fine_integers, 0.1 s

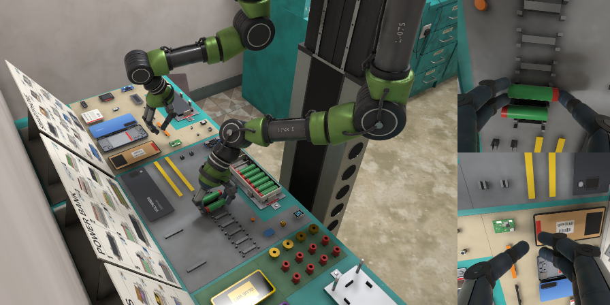R 322 -314 892, 14 -1 -99, 99 1 14, 11, tips 0 -15 145, 12 14 146, -12 14 147. L 315 11 827, 0 0 -100, 100 1 0, 61, tips 0 40 145, 12 -39 147, -12 -38 146. Base. Camera 695 623 1670, -42 -61 -67, -83 56 2
32201,-31382,89166,21298,21552,1454,1106,0,-1462,14481,1151,1354,14621,-1151,1355,14655,31503,1111,82738,-22140,-22274,-32,6066,0,3953,14534,1152,-3852,14678,-1152,-3793,14641,0,0,0

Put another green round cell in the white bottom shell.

32206,-31385,89162,21295,21550,1451,1098,0,-1468,14478,1151,1365,14617,-1152,1277,14639,31487,1081,83593,-22142,-22277,-37,4566,0,3426,14456,1152,-3574,14611,-1152,-3438,14578,15,5,1
